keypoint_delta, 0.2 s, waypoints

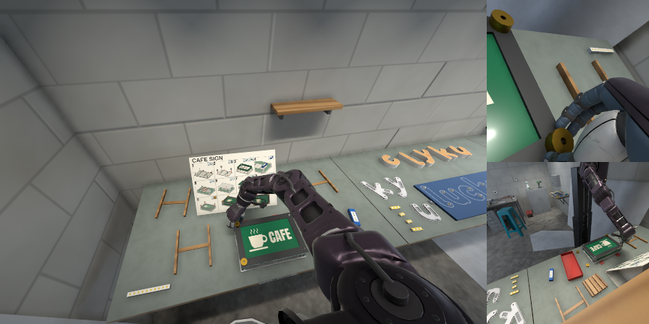R -29 713 377, 0 100 0, -75 0 -66, 24, tips 14 20 104, 20 56 105, 5 57 105, -8 34 50, -18 33 45. Base. Head -28 42. Camera 1607, 0 67 74, 100 0 0

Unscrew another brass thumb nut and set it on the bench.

R501500501514500481486499516t500500500i500501500m500502500r500500500l500500500 B500500500
